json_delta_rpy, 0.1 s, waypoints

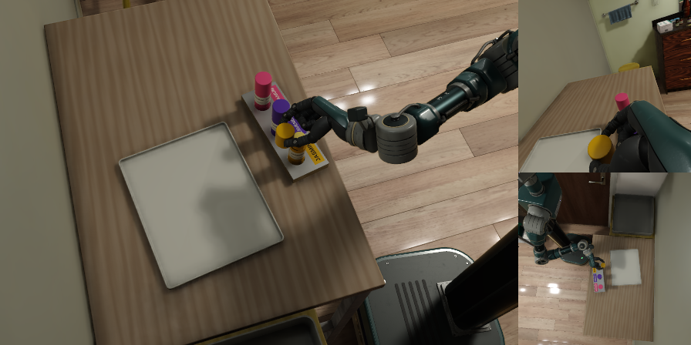R 450 -253 979, 82 2 -57, 2 -100 0, 19, tips 15 23 124, 15 71 125, 6 44 65, -10 42 58, -22 41 52. Camera 615 297 1896, -9 -45 -89, -99 16 2

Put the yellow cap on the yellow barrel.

{"arm": {"position": {"x": -38.5, "y": -16.6, "z": -4.5}, "rotation": {"roll": -0.1, "pitch": 0.1, "yaw": -1.0}, "grip": 0.06, "thumb": {"thumb_x": 0.7, "thumb_y": 6.2, "thumb_z": -1.3}, "index": {"index_x": 0.8, "index_y": -7.0, "index_z": -1.1}, "middle": {"middle_x": 0.0, "middle_y": 0.0, "middle_z": -0.1}, "ring": {"ring_x": -0.1, "ring_y": 0.1, "ring_z": -0.1}, "little": {"little_x": 0.5, "little_y": -0.4, "little_z": 0.2}}}
